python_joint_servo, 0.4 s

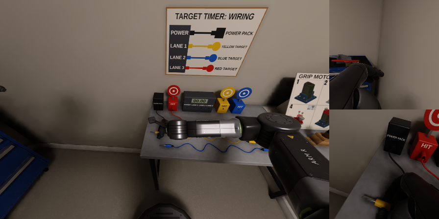R joints 82 26 -97 110 -144 65 -67, 474 35 -3, 0 42 -91, 99 -11 -5, 3, tips 17 32 107, 19 58 108, 6 43 74, -9 40 66, -22 39 59. L joints 66 103 -24 138 49 -96 118, 361 482 376, 78 16 -60, -9 -93 -36, 96, tips 15 12 123, 21 -106 124, 4 -106 125, -13 -107 122, -28 -104 102. Torso joints 257. Base. Head 0 38. Camera 112 2 503, 74 0 -67, 0 -100 0
right.servo_j([1.428, 0.449, -1.696, 1.916, -2.518, 1.142, -1.178])
right.gripper.move(0.003)
right.move_thumb(0.017, 0.032, 0.107)
right.move_index(0.019, 0.058, 0.108)
right.move_middle(0.006, 0.043, 0.074)
right.move_ring(-0.009, 0.040, 0.066)
right.move_little(-0.022, 0.039, 0.059)
left.servo_j([1.160, 1.792, -0.413, 2.412, 0.852, -1.672, 2.061])
left.gripper.move(0.096)
left.move_thumb(0.015, 0.012, 0.123)
left.move_index(0.021, -0.106, 0.124)
left.move_middle(0.004, -0.106, 0.125)
left.move_ring(-0.013, -0.107, 0.122)
left.move_little(-0.028, -0.104, 0.102)
torso.move(0.257)
base.move(0.000, 0.000, 0.000)
head.move(0.000, 0.664)

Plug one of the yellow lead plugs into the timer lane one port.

right.servo_j([1.434, 0.450, -1.693, 1.921, -2.504, 1.147, -1.181])
right.gripper.move(0.001)
right.move_thumb(0.018, 0.041, 0.101)
right.move_index(0.019, 0.051, 0.103)
right.move_middle(0.006, 0.044, 0.070)
right.move_ring(-0.009, 0.040, 0.062)
right.move_little(-0.020, 0.039, 0.055)
left.servo_j([1.160, 1.791, -0.412, 2.412, 0.852, -1.673, 2.060])
head.move(0.001, 0.663)
